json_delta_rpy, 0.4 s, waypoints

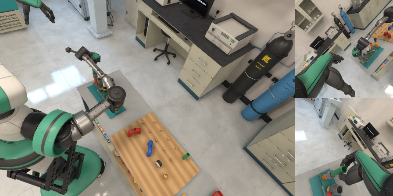R 573 -70 256, 3 -1 -100, 100 0 3, 17, tips 15 30 124, 24 63 125, 6 62 125, -10 42 56, -22 42 51. L 480 133 565, 0 0 -100, -62 78 0, 96, tips 15 12 123, 21 -106 124, 4 -106 125, -13 -107 122, -28 -104 102. Base. Camera -155 -541 1111, 57 4 -82, 27 -95 15

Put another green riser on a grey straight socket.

{"right": {"position": {"x": -0.4, "y": -0.4, "z": -10.4}, "grip": 0.03, "thumb": {"thumb_x": -0.8, "thumb_y": 10.0, "thumb_z": -3.0}, "index": {"index_x": -1.0, "index_y": -5.9, "index_z": -1.9}, "middle": {"middle_x": 0.0, "middle_y": -6.0, "middle_z": -2.9}, "ring": {"ring_x": 0.0, "ring_y": 0.8, "ring_z": -0.8}, "little": {"little_x": 0.4, "little_y": -0.1, "little_z": 0.2}}, "left": {"position": {"x": 0.0, "y": -0.1, "z": 0.0}}}
